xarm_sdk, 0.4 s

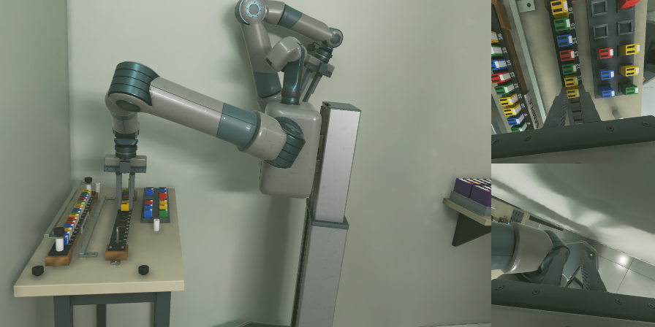R -10 -304 416, 33 -6 -94, -83 -50 -26, 30. L 557 137 49, 0 0 -100, -96 -28 0, 24. Base. Camera 106 1353 545, 5 -97 -25, -99 -8 9
right.set_servo_cartesian([-9.9, -304.4, 415.5, -164.4, -12.1, -62.5])
right.set_gripper_position(202)
left.set_servo_cartesian([556.7, 137.5, 48.6, -179.9, -0.1, -74.0])
left.set_gripper_position(158)
base.move(0.0, 0.0, 0.0)

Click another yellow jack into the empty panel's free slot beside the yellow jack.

right.set_servo_cartesian([-6.6, -304.2, 416.1, -164.6, -12.1, -62.5])
left.set_servo_cartesian([557.8, 138.5, 51.3, -179.9, 0.0, -74.0])
left.set_gripper_position(0)
base.move(0.0, -0.1, 0.0)
